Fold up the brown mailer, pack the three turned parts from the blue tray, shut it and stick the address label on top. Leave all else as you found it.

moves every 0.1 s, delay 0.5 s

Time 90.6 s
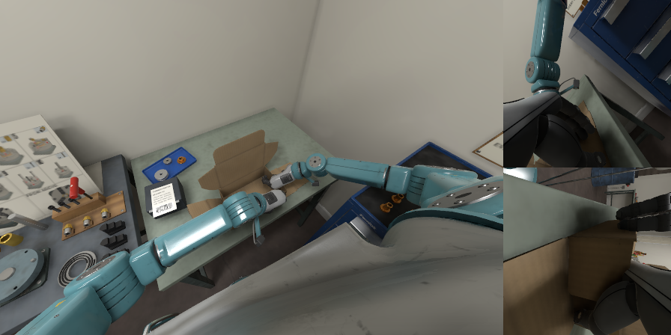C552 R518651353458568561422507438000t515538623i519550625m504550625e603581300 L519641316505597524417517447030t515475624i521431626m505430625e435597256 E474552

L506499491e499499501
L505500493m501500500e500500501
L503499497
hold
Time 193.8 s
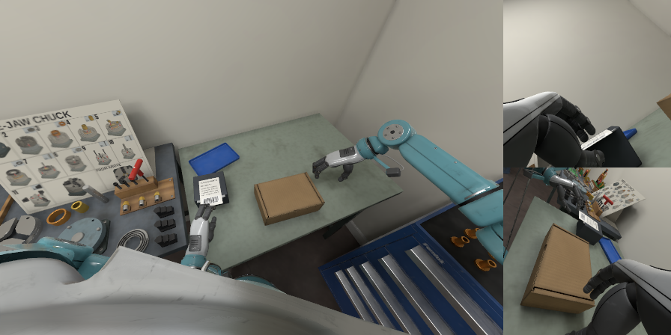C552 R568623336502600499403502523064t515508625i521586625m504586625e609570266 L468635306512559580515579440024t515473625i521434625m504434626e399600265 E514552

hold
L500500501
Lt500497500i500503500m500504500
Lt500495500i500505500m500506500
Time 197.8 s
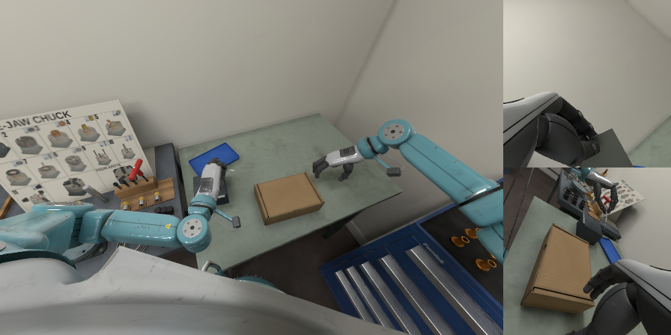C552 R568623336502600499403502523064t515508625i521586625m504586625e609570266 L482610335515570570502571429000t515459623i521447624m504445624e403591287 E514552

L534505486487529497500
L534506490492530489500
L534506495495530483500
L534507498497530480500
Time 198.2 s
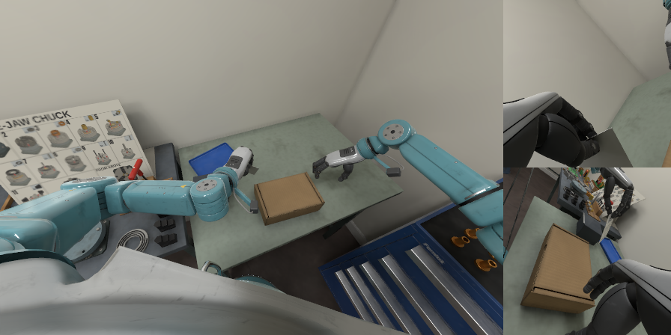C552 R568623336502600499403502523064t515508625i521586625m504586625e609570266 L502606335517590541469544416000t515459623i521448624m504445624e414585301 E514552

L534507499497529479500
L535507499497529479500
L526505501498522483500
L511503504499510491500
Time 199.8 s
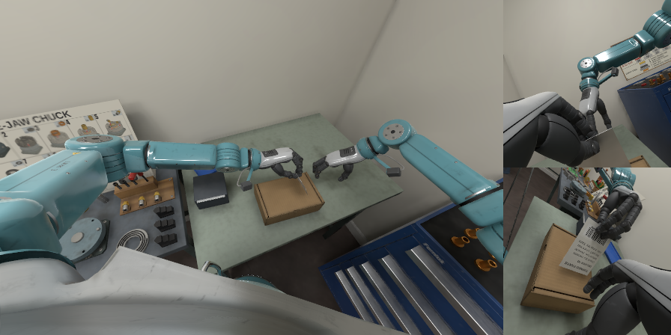C552 R569623336502600499403502523064t515508625i521586625m504586625e609570266 L535609328565575489427557461000t515458623i521448624m504445624e418572312 E514552

R486502496 L487519496
R472504492 L488518496
R465505490500499500500 L488519497t503480491i499515493
R465507491 L489519497
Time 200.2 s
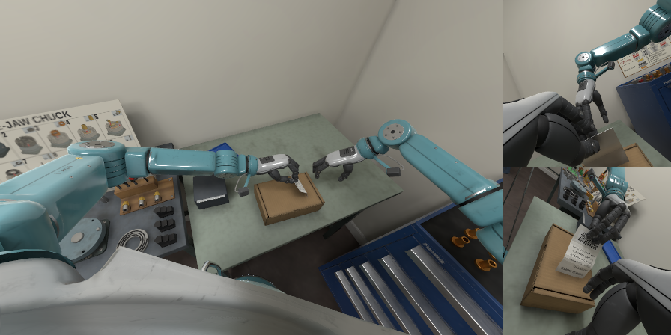C552 R569623336502600499403502523064t515508625i521586625m504586625e609570266 L532617327565575489427557461000t516458623i524449624m504446624e416575309 E514552

R472516493 L490520497
R480523495 L492520498
R490522497 L495513499t505480491i503516492
R497518499 Lt505478490i503517492m501507496
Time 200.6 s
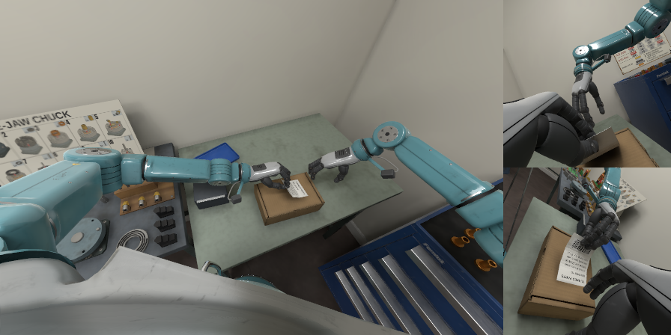C552 R561624334502600499403502523064t515508625i521586625m504586625e608572266 L527625326565575489428557461000t515457623i519448624m504447624e413577307 E514552

R500516500 Lt505475487i502519490m501509495
R501514501 L502504500500500502500t504479490i502516492m500507496
R502514500 L503503499499500509500t501493497i500505498m500502499
Ri500502500m499502501 L505502498499501516500t500501500i499499500m500499500
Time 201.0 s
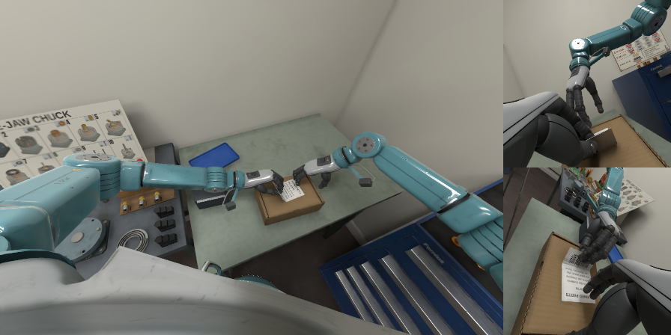C552 R551631331502600499403503522064t515508625i521586625m504586625e604577266 L523632325565575489428557461000t514457623i517448624m504447624e412579305 E514552

R503514499m499503501 L505502497498501519500t501501500i499498500m500499500
Rm499504502 L506502497499501520500t501499500
Rt499502500i500504501m499505502 L505502497499500521500t502500500i500499500m499500500e520476520
L504503497499499522500t503502500i500497500m500498500e522476519
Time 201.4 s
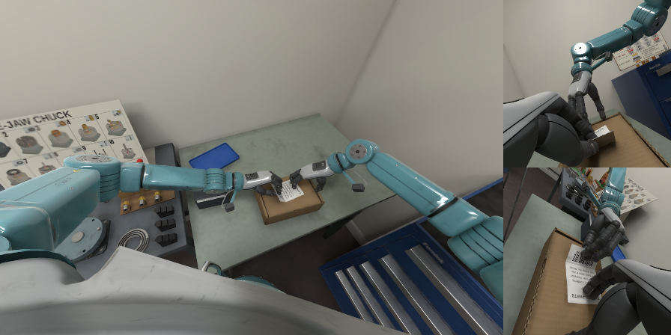C552 R550634332501600500403501522063t516507624i521585625m505584624e603578267 L523633325564576490427556461000t513458623i519449624m504446623e413579306 E514552

Rm499505502 L503504497499498522500t505507501i501491501m500494501
Ri500505500m499505502 L502505497499498521500t506504500i501492501m500496501
Rt498502500 L500504496499499516500t507509500i503489501m500493501
Rm499506502 L498504496499499511500t508508501i502496501
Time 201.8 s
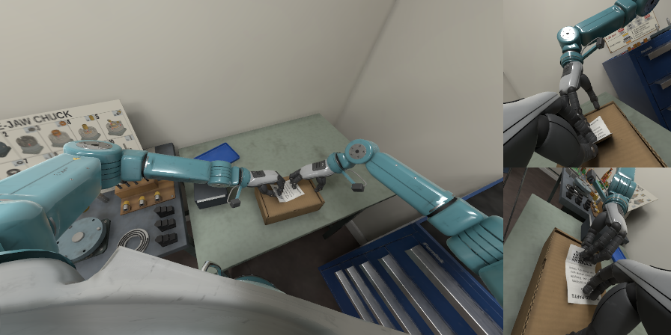C552 R550634332501600500403501522063t516506624i521584625m504584624e603578267 L523633325542590489415535461002t511462623i517447624m504443624e418570313 E514552

L497504496500499508500t509514501i502495500m501492501
Ri500503499 L496503495500499507500t509514501i501497500
Rm498506502 L497503497500500507500t504512500i501495500m501494501
Rt498502500m498507502 L498502499501500507500t498502500
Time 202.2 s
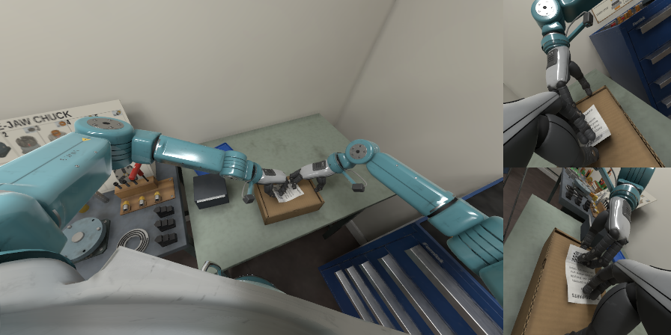C552 R550634332501600500402501522063t516507624i521585626m504585625e603578266 L523634324515598490409510459013t511466623i518439625m504437624e427562319 E514552

Ri500498500 Lt496498501
Rm499508502 L499503500t496498500m499498500
Rt498503500i500497500 L496503499t498493499i500503499m499502500
L492503498t499491499i500505499m499504500
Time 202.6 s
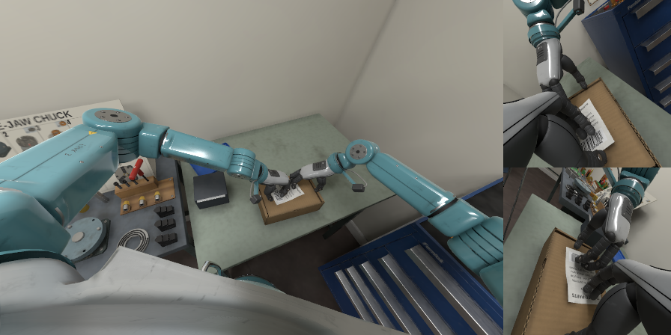C552 R550634332501600501403501522065t516507624i521589625m504585625e603578267 L522634323505599491409501459033t520478624i521433625m505428625e430561320 E514552

Rm499509502 L489503498t500494499i500503499
Rt497503500 L489504499t500501500i500498500m500502500
L493503500t500506501i500494501
Rm499509502 Lt499506501m500500501
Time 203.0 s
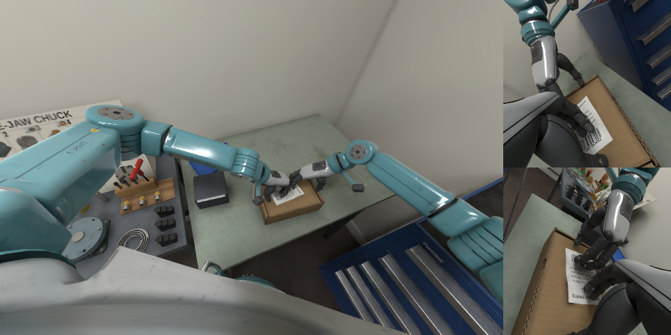C552 R550634332501600501403501522065t515506624i521588625m504585625e603578267 L521634323501600492409497459036t516479624i521430625m504425625e430560320 E514552

L498503501m500500501
hold
Rm499509502 Lt500501500
Rt497503501
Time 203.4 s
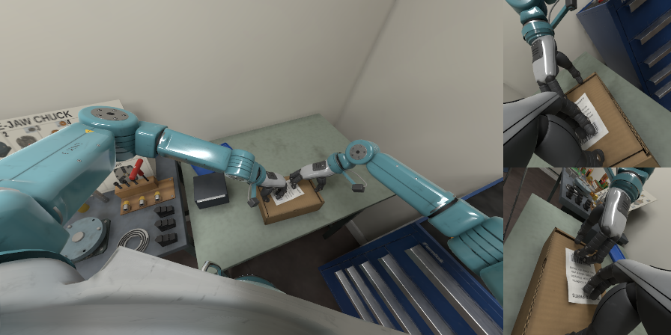C552 R550634332501600501403501522064t515507624i521586625m504585625e603578266 L518634321501600492409498459028t516473623i521432624m504428624e427560319 E514552

Rm499510503 Lm500501501
R503509498
R504499496
R506495491
R508496483t501499499
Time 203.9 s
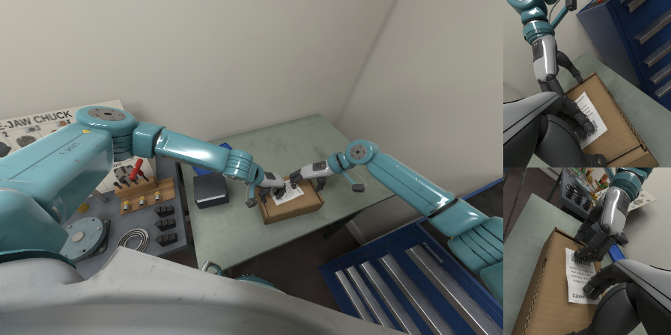C552 R550634332501600501403501523064t515507624i521586625m504586625e603578266 L517634321501600492409498459036t515478624i521428625m504427625e426560319 E514552

R509500483t502498499m501495498
R506506490m501492498
R502509498t501498500m501493498
R500510501t501499500
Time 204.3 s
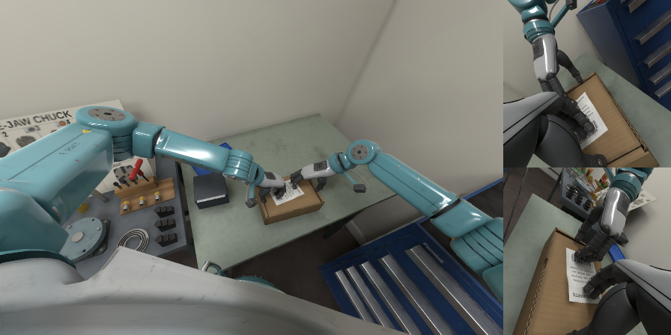C552 R551633330502600500403502523065t513510625i521586625m503593627e605578264 L517634321501600492409498459035t515478624i521428625m504428625e426560319 E514552

R501511500m500498500 Lm499499501
Rm500498500
Rm500498501
hold
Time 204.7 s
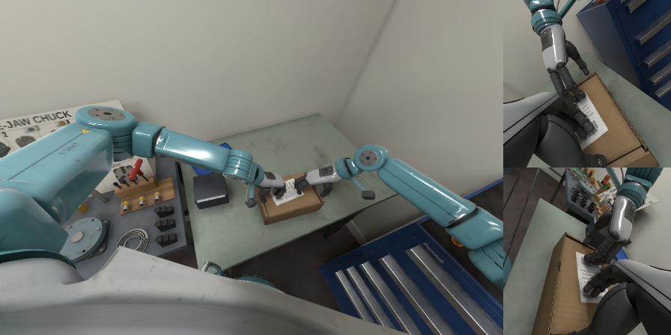C552 R553634325502600500403502523065t514508624i521586625m504589626e608578261 L517634321501600492409498459035t515478624i521428625m504428625e426560319 E514552

Ri500500501 L499504501
Rm499498502
hold
R503506500t501502501 L498501501t500501500i500499500m500498501
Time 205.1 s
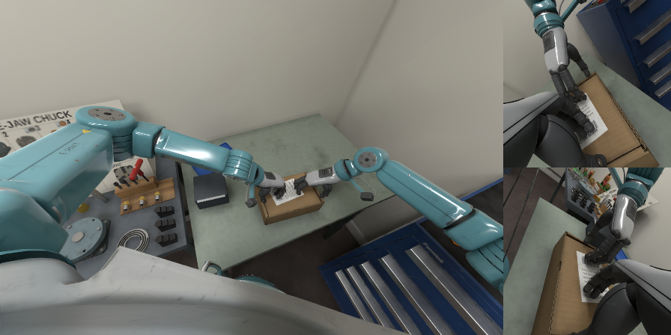C552 R553634326501600500403501522065t515506624i521586625m505587624e608579261 L517634321501600492409498459036t515478624i521428625m504428625e426560319 E514552

R507492502 L494486500
R513475505e509484504 L488471498t500503500i500497500m500497501e487477502
R521466510 L478465494t500503500i500497500m500497500
R530469514t500499499m500501499 L467472489m500499499
R537476518 L461479488t500505500i500496500m500497499
R539479520 L459482488t500502500i500498500m500498499
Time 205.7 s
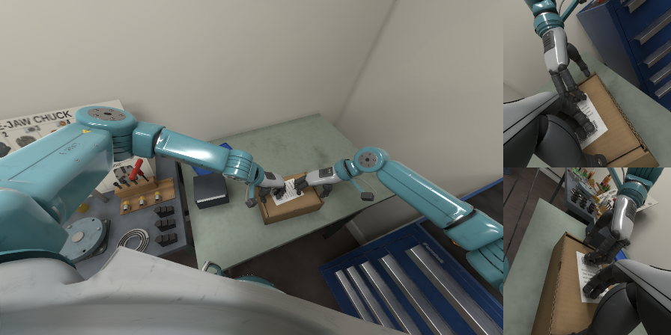C552 R554633326501600500402501522064t515508625i521586626m504586626e609578260 L516632321500600492409497459037t515479624i521427625m504426626e425559319 E514552

R540481519 L458484488t500506500i500494500m500494500
R537482517 L460486488
R523489511 L475491492
L491497497i500499500
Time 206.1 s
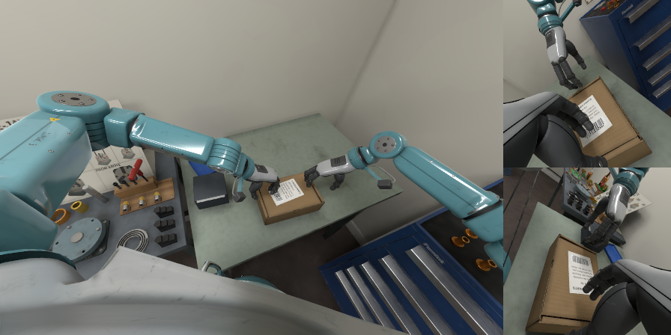C552 R564622330502600499403502522063t515508625i521586626m504586626e612571263 L506621318500600492409497458042t515482624i521424625m504424626e412550316 E514552

R502501501
hold
hold
hold
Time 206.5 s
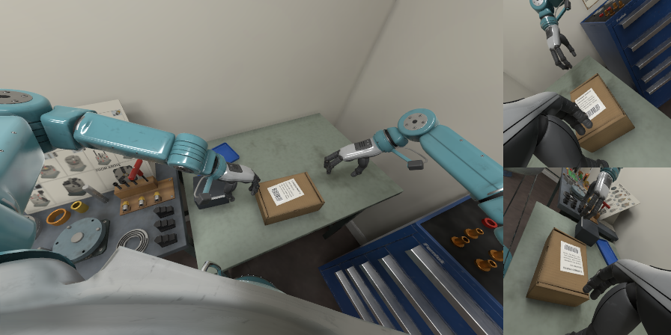C552 R579614337502600499403502522064t515507624i521586626m504586625e611566266 L490614313501600492409497458053t515487624i521419625m504419625e396546308 E514552

hold
hold
hold
hold
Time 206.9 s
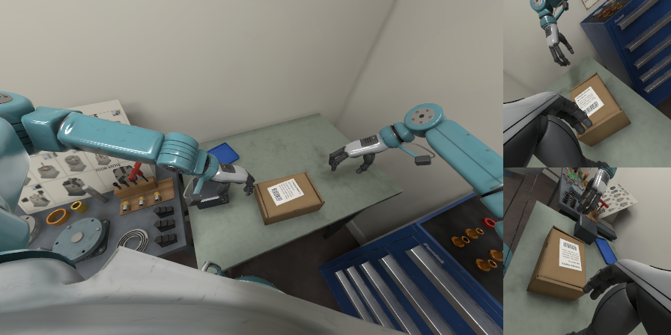C552 R580614338502600499403502522064t515507624i521586626m504586625e611565266 L489614312500600491409497459055t515488624i521418625m504418625e396546308 E514552

hold
hold
hold
hold
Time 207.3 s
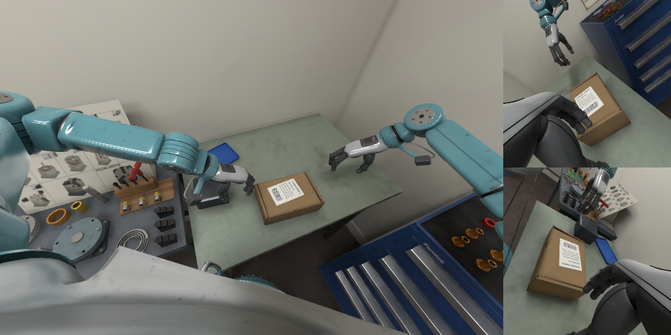C552 R580614338502600499403502522064t515507624i521586626m504586625e611565266 L489614312500600491409497459055t515488624i521418625m504418625e396546308 E514552

hold
hold
hold
hold
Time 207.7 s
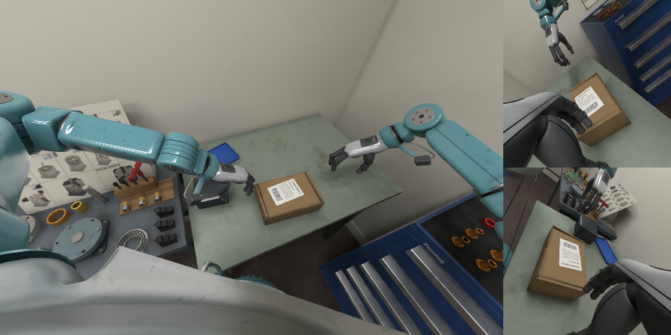C552 R580614338502600499403502522064t515507624i521586626m504586625e611565266 L489614313500600491409497459055t515488624i521418625m504418625e396546308 E514552

done
